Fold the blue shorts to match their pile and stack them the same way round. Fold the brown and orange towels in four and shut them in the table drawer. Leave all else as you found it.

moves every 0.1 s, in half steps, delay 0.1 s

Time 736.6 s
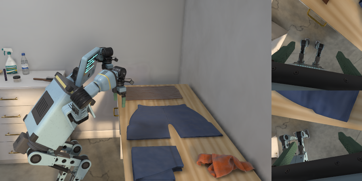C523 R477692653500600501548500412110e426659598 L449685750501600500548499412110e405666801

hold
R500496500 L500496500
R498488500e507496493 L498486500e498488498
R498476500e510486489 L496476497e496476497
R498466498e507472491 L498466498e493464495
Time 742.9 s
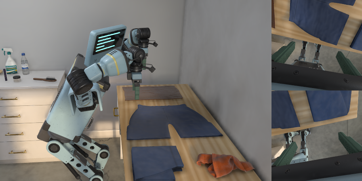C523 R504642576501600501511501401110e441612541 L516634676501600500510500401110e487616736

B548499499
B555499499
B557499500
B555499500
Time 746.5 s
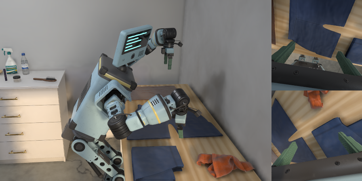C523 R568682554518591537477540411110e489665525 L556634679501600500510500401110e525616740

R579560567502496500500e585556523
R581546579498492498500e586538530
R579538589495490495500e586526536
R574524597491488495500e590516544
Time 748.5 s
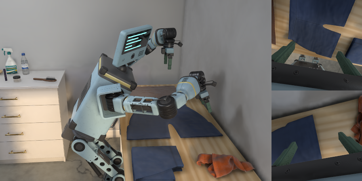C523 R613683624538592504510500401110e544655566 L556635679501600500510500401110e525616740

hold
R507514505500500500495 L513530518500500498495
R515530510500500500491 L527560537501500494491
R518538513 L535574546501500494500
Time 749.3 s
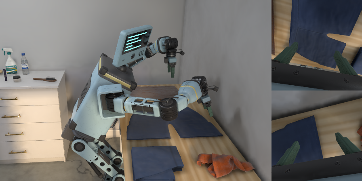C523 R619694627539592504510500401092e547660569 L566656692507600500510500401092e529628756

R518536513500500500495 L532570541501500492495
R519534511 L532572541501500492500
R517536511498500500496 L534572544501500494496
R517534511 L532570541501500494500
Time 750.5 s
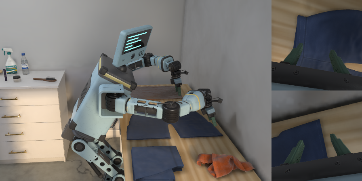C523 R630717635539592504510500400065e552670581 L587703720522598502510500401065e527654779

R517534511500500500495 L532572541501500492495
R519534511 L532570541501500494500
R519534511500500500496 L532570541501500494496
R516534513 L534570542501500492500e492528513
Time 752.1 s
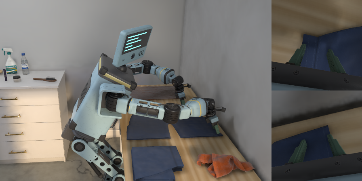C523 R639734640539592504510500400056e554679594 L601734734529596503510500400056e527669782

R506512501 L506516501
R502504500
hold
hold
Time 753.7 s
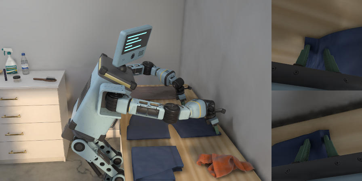C523 R640737642539592505510501401036e554680597 L602736732530595503510500401036e528671780

R498502510498500502490 L502506490500500500490
R500504510500500500490 L502506490500500502490
R500502510 L500506488
R501502508500500500492 L500506488500500500491
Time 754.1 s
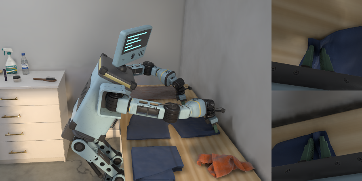C523 R640737644539592504510500401017e555680599 L602736730529596503510500401018e529671779

R500502510 L502506488
R500502510500500500494 L502506490498500500494
R501504508500500500494 L501506492498500502494
R499504506500500500495 L499506496500500502495
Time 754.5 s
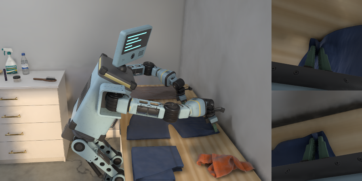C523 R640737646539592504510500401010e555680600 L602736729530595503510500401010e529671778

R500504502500500500495 L501506496500500500495
R500504500500500500495 L500506498500500500495
hold
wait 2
R496472499e502480490 L496488499
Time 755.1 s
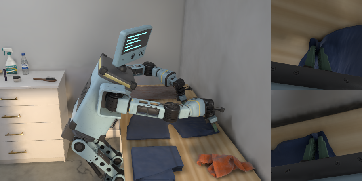C523 R639737646539592504510500401010e555680600 L602736728530595504511500401010e530671777

R490440500e503464480 L492470499
R486424500e502460476 L492456499
R480430497 L488456498
R478432497 L488456498
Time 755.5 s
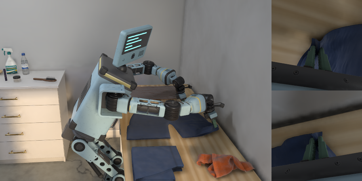C523 R637725646539592504510500401010e555673595 L601729728530595503510500401010e529667779

R476434496 L486460498
R474436498 L484462500
R470438497 L480462499
R466442497e494468475 L480462499
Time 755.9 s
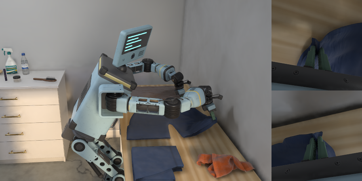C523 R632711645539592504511500401008e554667589 L597721728530595503511500401010e527663781

R464442496e494470475 L478464497
R462444496e492472474 L478466499e490478511
R458450495e492478474 L474470498
R458446497e491474478 L474466498
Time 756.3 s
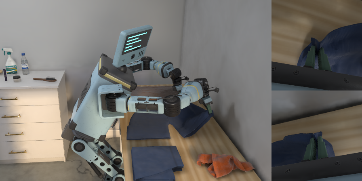C523 R624698644539592504511500401008e552660584 L592713727530595503511500401010e525659784

R454454497e490478476 L472474498
R454452495e490478476 L474470498
R450464494e490484476 L468478497
R450456496502502500500e489478478 L470470495
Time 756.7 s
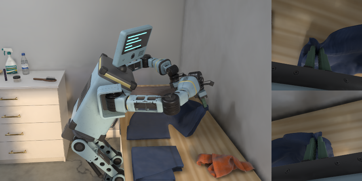C523 R614688643539592504511500401008e550656578 L586707727530595503510500401010e522655786

R448464496e491484478 L468478497
R448464494e487482480 L468478497
R446468496 L468480497
R444470493 L466482499
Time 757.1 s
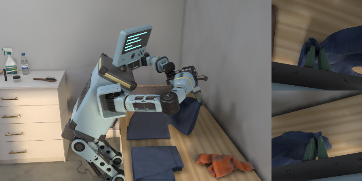C523 R602680642539592504510500400008e548652574 L579702726530595503510500401010e520654788

R442470495 L466480497
R440478495500500500500 L464484496500500500500
R442480495 L464488496500500498500
R442482493500500498500 L464490496501500496500
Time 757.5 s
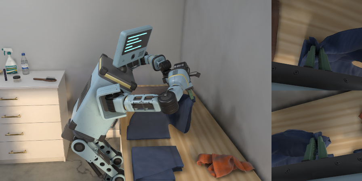C523 R589675641540592504510500400008e545650569 L572698725530595503510500401010e517652791

R440482495501500496500e485484479 L464490496501500496500
R438486494501500496500e478470474 L462490496501500494500
R440490495501500496500e477468478 L462492496501500494500
R440494495e481476481 L464496496501500496500
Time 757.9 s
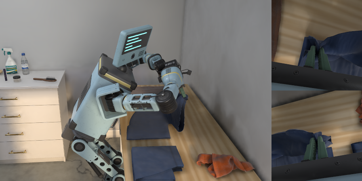C523 R576671640542590505510500401008e541645564 L564696724534594504510500401010e514650793

R442494495500500498500e486486486 L466496497501500496500
R464496496 L478498499
hold
hold
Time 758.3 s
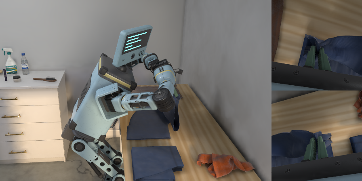C523 R567670639544590505510500400008e539643562 L558696724536593504510500401010e513650794

hold
hold
hold
hold
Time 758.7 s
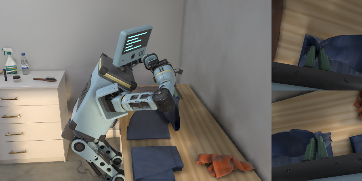C523 R567670639544590505510500400008e539643562 L558696724536593504510500401010e513650794

hold
hold
hold
hold
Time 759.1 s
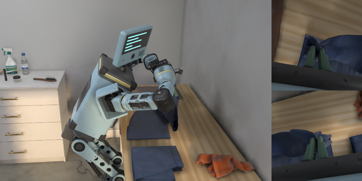C523 R567670639544590505510500400008e539643562 L558696724536593504510500401010e513650794

hold
hold
hold
hold
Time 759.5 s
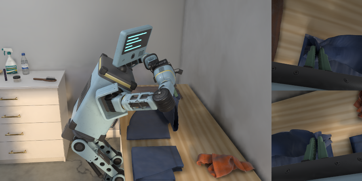C523 R567670639544590505510500400008e539643562 L558696724536593504510500401010e513650794

hold
hold
hold
hold
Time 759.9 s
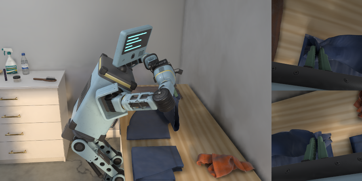C523 R567670639544590505510500401008e539643562 L558696724536593504510500401010e513650794

hold
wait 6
L502500500
R502500500 B499500500
R504500501 L504500499 B497500500
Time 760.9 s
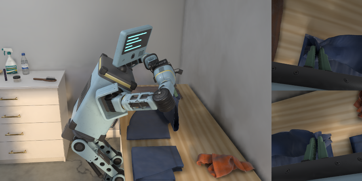C523 R567670639544590505510500400008e539643562 L558696724536593504510500401010e513650794

R506500501 L506500499 B496500500
R506498501 L506500501 B496500500
R510500502 L510500502 B495500500
R512500500 L512500502 B494500500
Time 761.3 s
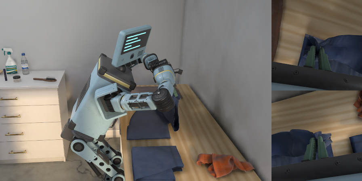C523 R567670639544590505510500401008e537644563 L558696724536593504510500401010e511650794

R512500500 L512500502 B494500500
R514498500 L514498502500500498500 B493500500
R516500502 L516500502 B492500500
R518500503 L518500503 B491500500
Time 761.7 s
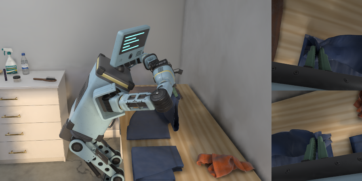C523 R567670639543590505510500401008e535644563 L558696724537593504510500401010e509650793

R518500503 L520500501 B490500500
R520498501 L520498501 B489500500
R522498501 L520498503 B489500499
R524500504 L522500503e503494496 B488500499
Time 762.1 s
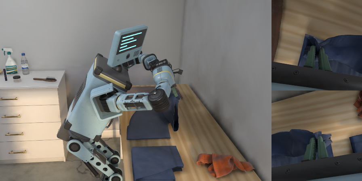C523 R567670639544590505510500400008e531645564 L558696724537593504510500401010e506651791

R526500504 L526500502 B487500500
R524500502 L526498502 B487500500
R524500502 L526500504 B487500500
R528500502 L528500504 B486500500
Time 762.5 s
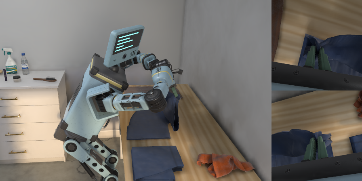C523 R567670639544590505510500400008e527645565 L558696724537593504510500401010e502650789

R530500503 L530500503 B485500500
R530498503 L528500502 B485500500
R530498505 L530500503 B484500500
R530500505 L532500505 B484500500
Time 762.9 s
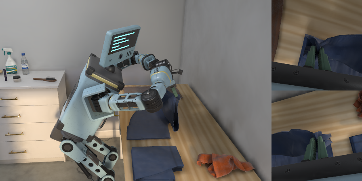C523 R567670639544590505510500400008e522646566 L558696724537593504510500401010e497651787

R532500503e504496511 L532500505 B484500499
R532498503e503494509 L532500503 B484500499
R534498503 L534500503 B483500500
R534500503 L534498503 B482500500
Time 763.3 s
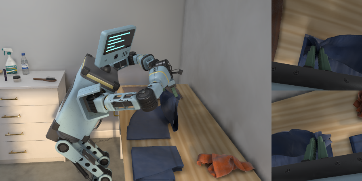C523 R567670639544590505510501400008e516645568 L558696724537593504510500401010e493652783

R532500503 L532500503 B482500500
R532498503 L532500505 B483500500
R534500503 L534500505 B483500500
R536502506498498500500 L536500504 B483500500
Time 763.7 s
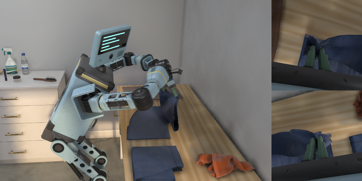C523 R566670639544590505510501400008e510646571 L558696724537593504510500401010e487652780

R534500505 L534500503 B483500500
R534498503500500498500 L532500503 B482500500
R534498503 L532500503 B482500499
R532500503 L534498503 B483500499
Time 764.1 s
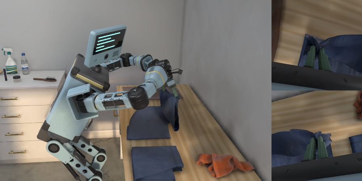C523 R567670639544590505510500401008e504646574 L558696724537593504510500400010e483653775

R532500503 L532498503 B484500500
R534500503 L532500505 B484500500
R532498503 L532500505 B484500500
R528498502 L530500505 B484500500
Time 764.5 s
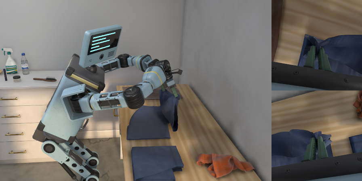C523 R567670639544590505510500401008e499647578 L558696724537593504510500400010e479653770

R528498502 L530500503 B484500500
R530500505e505490523 L530500503 B485500500
R530500505500500500500 L528500502 B486500500
R528498502 L528500502 B486499499
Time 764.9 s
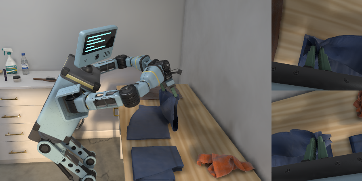C523 R566670639544590505510500401008e493645582 L557696724537593504510500400010e475654765

R526500502 L526500504500498500500 B486500499
R524498502 L524498502 B487500500
R522498503 L524498504 B488500500
R522500503 L524500504 B489500500
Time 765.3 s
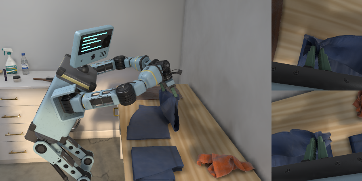C523 R566670639544590505510500401008e488645586 L557696724537593504511500401010e471654760

R522502499 L522500501 B489500500
R520500503 L520500501 B490500500
R516498502 L516500502 B491500500
R516498502 L516500502 B492500500
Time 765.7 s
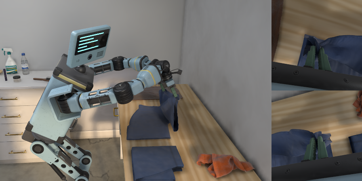C523 R566670638544590505510500400008e485645590 L557696724537593504510500401010e469655756

R516500500 L516500502 B492500500
R514500500 L514500500 B493500500
R510498502 L510500500 B494500500
R510498502 L510500502 B495500500
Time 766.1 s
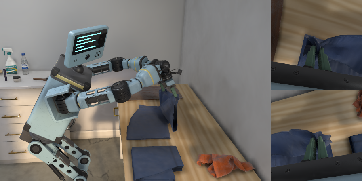C523 R566670638544590505510500401008e482645594 L557696724537593504510500401010e467655752

R510500502 L510500502 B496500500
R506500501 L506500501 B496500500
R504500501 L504500501
R502498500 L502500500 B498500500
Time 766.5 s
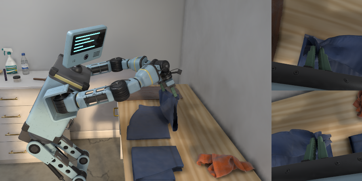C523 R566670639544590505510500400008e480645596 L557696724537593504511500401010e466655750

hold
hold
R500500500
hold
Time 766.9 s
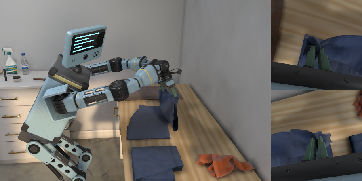C523 R566670639544590505510500400008e480645596 L557696724537593504510500401010e466655750

hold
hold
hold
B495500500
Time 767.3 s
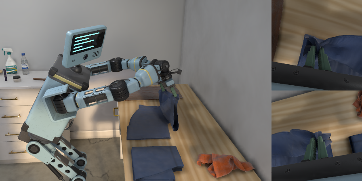C523 R566670639544590505510500400008e480645596 L557696724537593504510500401010e466655750

B482500500
B469500500
B464500500
B471500501
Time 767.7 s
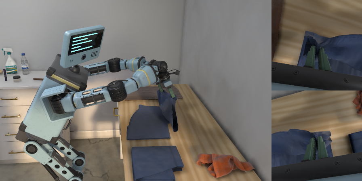C523 R557671638544590504510500400008e469645595 L549696723536593504511500401010e455655749

hold
hold
hold
hold
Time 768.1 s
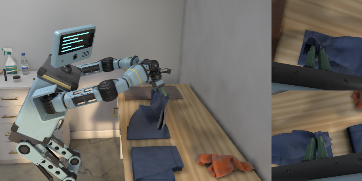C523 R552671638544590505510500401008e466645595 L543696723537593504511500401010e452655749

hold
hold
hold
hold
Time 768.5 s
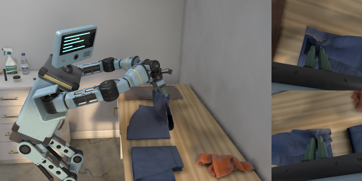C523 R552670638544590505510500401008e466645595 L543696723537593504511500401010e452655749

hold
hold
R484506498501500494500 L492504499501500492500
R468514495500500488500 L486510498502500484500
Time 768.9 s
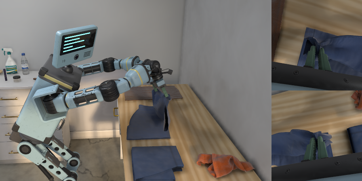C523 R552670638545589505510500401008e466646592 L543696723537593504511500401010e451655751

R457518491500500484500 L482512499501500480500
R452516495503500482500 L480510497501500480500
R452518495503500482500 L478512497501500480500
R452520495500500484500 L481512495501502480500
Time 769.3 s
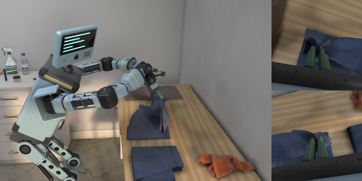C523 R542674636556583506510500400008e464650574 L539699722551586506511500401010e446657762

R452524495500500486500 L478514497501502482500
R454528495502498488500e483514451 L476518498500500486500
R456532495502498490500e484514457 L478518499500500488500
R454534495502500490500e487516464 L478518499502500488500
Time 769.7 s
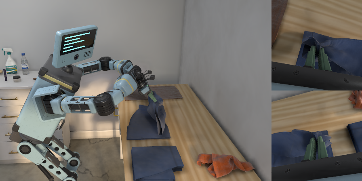C523 R532679635564576507510500401008e461654564 L534702721561579506510500401010e442659770

R454534497502500490500e489516468 L476518498502500488500
R456532497502500490500 L476518498502500488500
R456532497502500490500 L480520497502500488500
R460534496499500492500 L482518497502500488500
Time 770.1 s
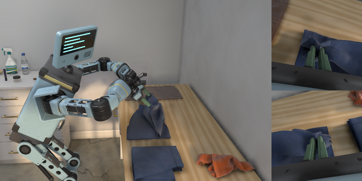C523 R522687634570571508510500401008e458658557 L529706721568573507510500400010e439662774

R464540496499500492500 L482522497502500490500
R466538497501500492500 L482522499500500490500
R464538496501500492500 L482522499500500490500
R464538496501500492500 L482520499502500488500
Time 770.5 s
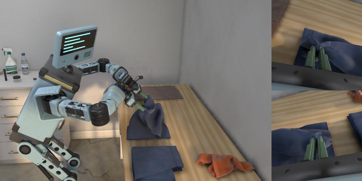C523 R514695633574566508510500401008e456663553 L525711720574567507510500400010e437666777

R466542497501500492500 L484522500502498490500
R472542496499500492500e494520489 L488522498501498492500
R476540496499500492500e495520493 L490524498501500492500
R476542498501500494500e496524497 L488522498501500492500
